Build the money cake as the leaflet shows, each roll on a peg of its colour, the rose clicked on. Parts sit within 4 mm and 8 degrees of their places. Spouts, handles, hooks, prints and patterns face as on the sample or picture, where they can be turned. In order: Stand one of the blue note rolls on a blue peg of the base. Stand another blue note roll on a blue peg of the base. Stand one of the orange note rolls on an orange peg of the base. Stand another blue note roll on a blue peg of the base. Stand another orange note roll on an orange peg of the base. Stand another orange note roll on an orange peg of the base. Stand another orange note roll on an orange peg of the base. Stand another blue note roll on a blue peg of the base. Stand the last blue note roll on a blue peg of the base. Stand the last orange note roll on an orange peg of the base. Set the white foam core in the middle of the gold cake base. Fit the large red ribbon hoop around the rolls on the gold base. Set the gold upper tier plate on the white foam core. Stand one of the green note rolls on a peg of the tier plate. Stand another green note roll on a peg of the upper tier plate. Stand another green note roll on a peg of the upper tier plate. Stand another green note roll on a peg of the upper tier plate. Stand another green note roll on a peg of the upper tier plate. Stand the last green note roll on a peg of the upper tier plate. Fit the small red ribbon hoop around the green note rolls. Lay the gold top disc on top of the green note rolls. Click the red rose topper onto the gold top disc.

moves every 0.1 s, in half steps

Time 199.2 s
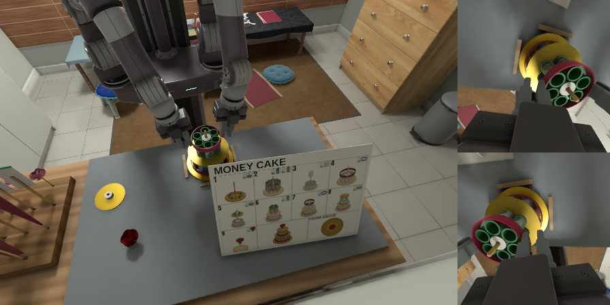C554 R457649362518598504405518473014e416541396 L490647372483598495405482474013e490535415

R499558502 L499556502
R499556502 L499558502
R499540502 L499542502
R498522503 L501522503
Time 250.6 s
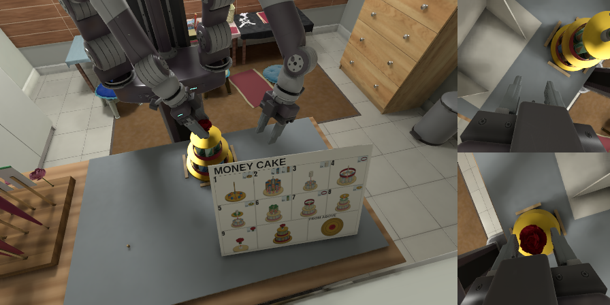C554 R473633366543590500501499400060e412536404 L521632356472594480443500582044e506538414

R498490503
R498476503
R502464501
R506458501
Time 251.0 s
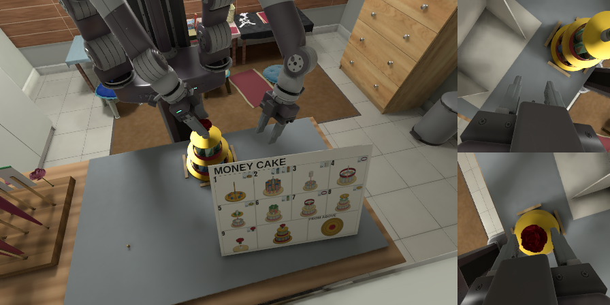C554 R473630367543590500501499400060e411535406 L521632356472594480443500582044e506538414

R511464502
R511480502
R509492501
hold
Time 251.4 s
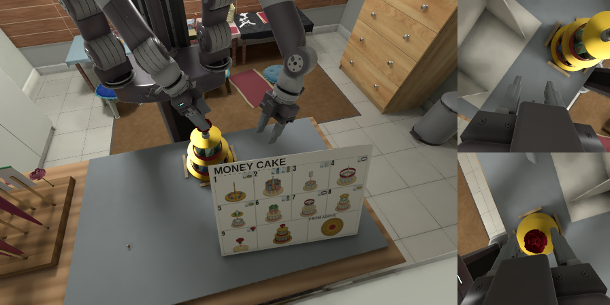C554 R476624366543590500501499400060e411533407 L521632356472594480443500582044e506538414

hold
R496498502500500500460
R496498502500500500460
R497498501500500500460
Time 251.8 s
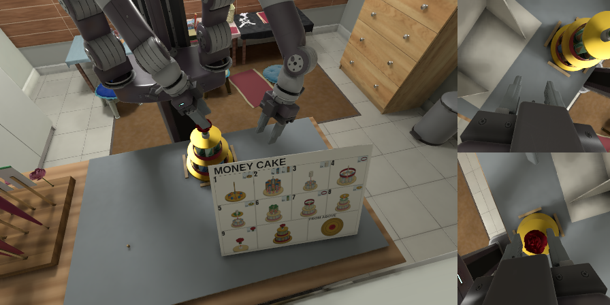C554 R476624366543590500501499400031e411533407 L521632356472594480443500582044e506538414

R499500502500500500476
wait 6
R497498501
hold
hold
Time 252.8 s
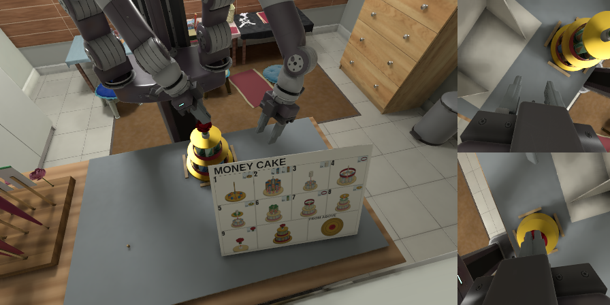C554 R476624366543590500501499400004e411533407 L521632356472594480443500582044e506538414

R496498502
R496502502
R497508501
R497512501
R499512502
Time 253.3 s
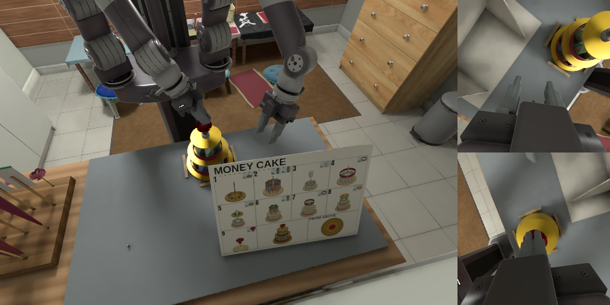C554 R476625366543590500501499400004e411534406 L521632356472594480443500582044e506538414

R498516503
R498520503
R496524502
R499524502
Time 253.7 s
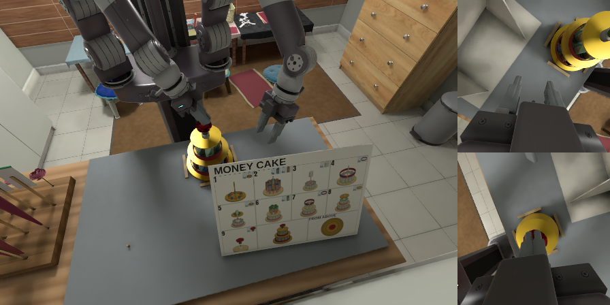C554 R476626366544590499501499400004e411534406 L521632356472594480443500582044e506538414

hold
hold
R499512502
R499498502
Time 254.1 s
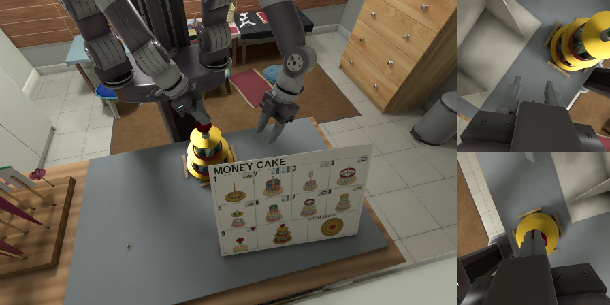C554 R476626366543590500501499400004e411534406 L521632356472594480443500582044e506538414

R499480502
R496462502
R488454504502504501500
R476454504504510505540
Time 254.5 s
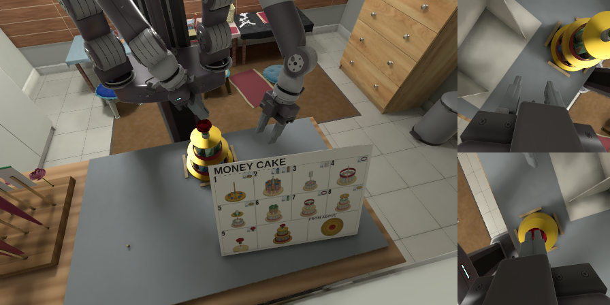C554 R474619367542591500499500400005e409532408 L521632356472594480443500582044e506538414

R444462503512526512540
R409472503521546520540
R374488502525566527516e461470525 Le500502500
R348504503527580533500
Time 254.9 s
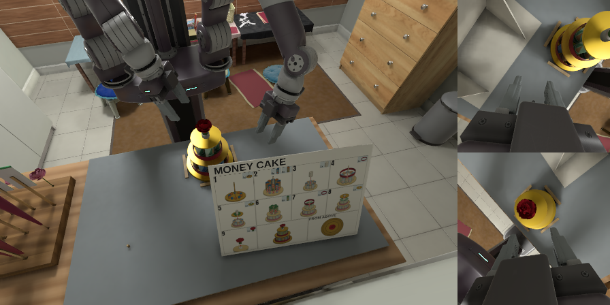C554 R454614366528596500461511409060e401527414 L521632356472594480443500582044e506539414

R337528505523588535500
R337546505517588537500
R359556504511576535500
R385558504505564529500
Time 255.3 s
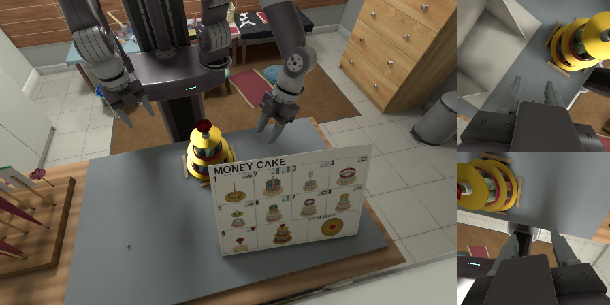C554 R423624367506600501415505447060e395525416 L521632356472594480443500582044e506539414

R424544505502542520500
R457524504501522510500
hold
R494502501501502503500
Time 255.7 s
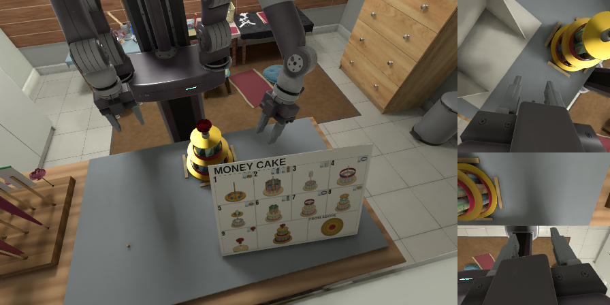C554 R415629367500600501408500460060e395526414 L521632356472594480443500582044e506539414

hold
R499500502499500502500
hold
hold
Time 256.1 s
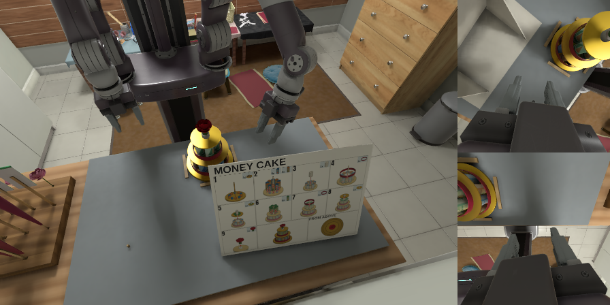C554 R415629367499600501408499460060e395526414 L521632356472594480443500582044e506539414

hold
hold
hold
hold
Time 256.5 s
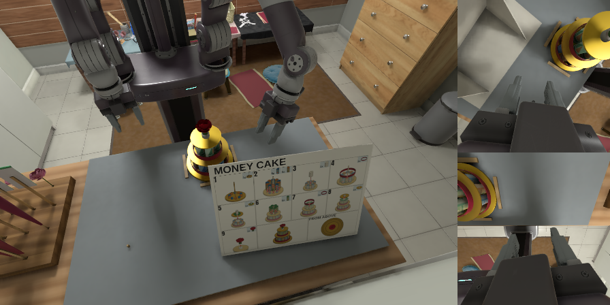C554 R415629367499600501408499460060e395526414 L521632356472594480443500582044e506539414

hold
hold
hold
hold
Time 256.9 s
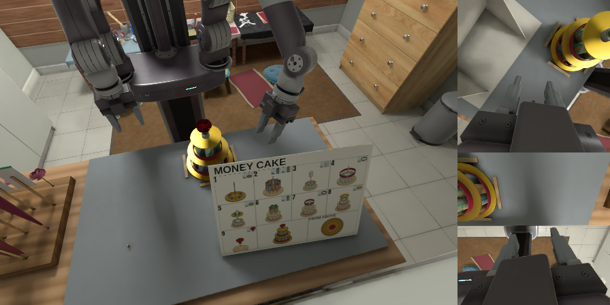C554 R415629367499600501408499460060e395526414 L521632356472594480443500582044e506539414

done
